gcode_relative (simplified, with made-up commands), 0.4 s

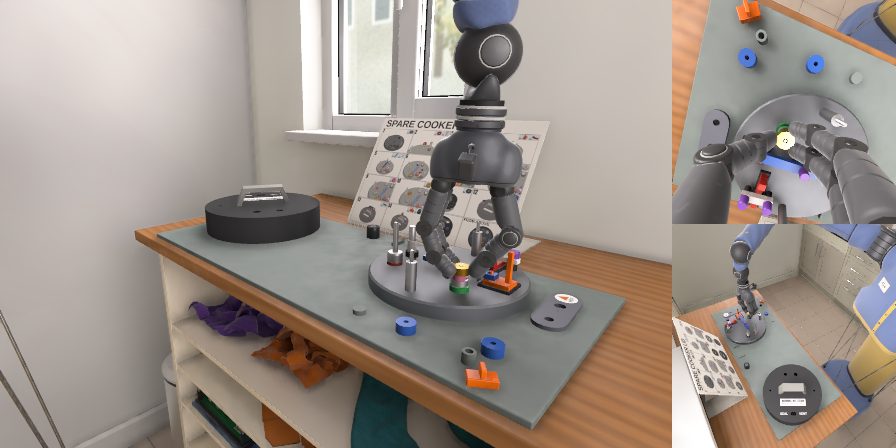R 756 -304 73, -2 3 -100, -57 82 3, 13, tips 0 -20 177, 15 15 178, -15 17 178. Base. Camera 362 -701 278, 43 86 -27, 89 -45 -1

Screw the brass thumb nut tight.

G91 G1 X-0.5 Y0.3 Z-2.0 A0.1 B0.0 C-0.4 S0.0
M100 (thumb) 0.0 16.5 -8.6
M100 (index) 0.0 -14.1 -6.1
M100 (middle) 0.0 -13.7 -6.2
